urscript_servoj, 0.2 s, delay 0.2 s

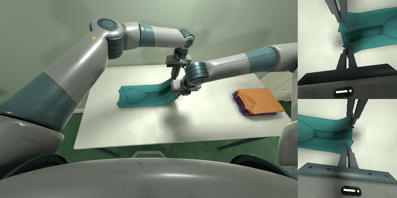R joints 90 42 -109 134 -122 77 95, 502 -170 95, 31 3 -95, 6 -100 -1, 7. L joints 90 -10 -106 62 99 -77 -106, 625 -162 95, -2 1 -100, -5 100 1, 8. Torso joints 724. Base. Head 0 57. Camera 126 -3 635, 54 0 -84, 0 -100 0
servoj([1.5648, 0.7306, -1.8950, 2.3462, -2.1335, 1.3525, 1.6542]) # right
rq_move(241) # right
servoj([1.5773, -0.1709, -1.8505, 1.0803, 1.7271, -1.3415, -1.8586]) # left
rq_move(240) # left
set_torso([0.724])
set_base([0.000, 0.000, 0.0000])
set_head([0.0000, 1.0009])

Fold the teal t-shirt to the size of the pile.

servoj([1.6327, 0.5930, -1.8308, 2.3388, -2.0006, 1.4558, 1.7366]) # right
rq_move(242) # right
servoj([1.6424, -0.0271, -1.8108, 1.2682, 1.7495, -1.3350, -1.8241]) # left
rq_move(242) # left
